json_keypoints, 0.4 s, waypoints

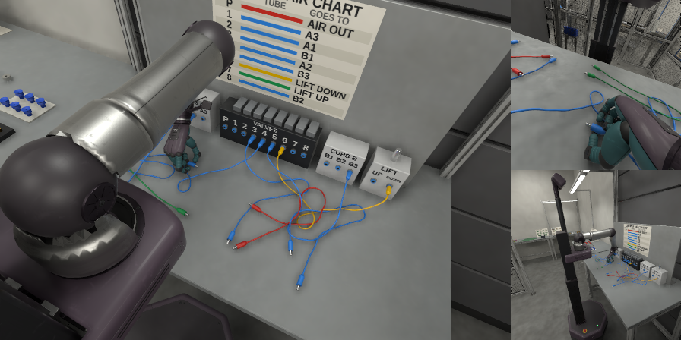R 448 119 876, 0 -39 -92, -100 -1 0, 13, tips 18 27 106, 18 67 107, 6 44 74, -10 40 66, -22 39 59. Base. Camera -39 -272 1584, 61 23 -76, 42 -90 7
{"arm": {"points": [447.6, 165.6, 986.1, 464.6, 118.9, 875.6, 431.3, 118.6, 875.6], "thumb": [18.1, 27.0, 105.8], "index": [17.6, 66.9, 107.2], "middle": [6.0, 43.7, 74.2], "ring": [-9.6, 40.4, 65.9], "little": [-21.5, 38.9, 59.4]}, "base": [0.0, 0.0, 0.000]}

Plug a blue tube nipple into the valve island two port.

{"arm": {"points": [447.6, 168.5, 983.5, 461.7, 121.7, 873.0, 434.4, 121.5, 873.0], "thumb": [17.1, 31.0, 106.8], "index": [17.6, 62.8, 108.2], "middle": [5.8, 43.7, 74.0], "ring": [-9.6, 40.4, 66.1], "little": [-21.5, 38.7, 59.6]}, "base": [0.0, -0.3, 0.000]}
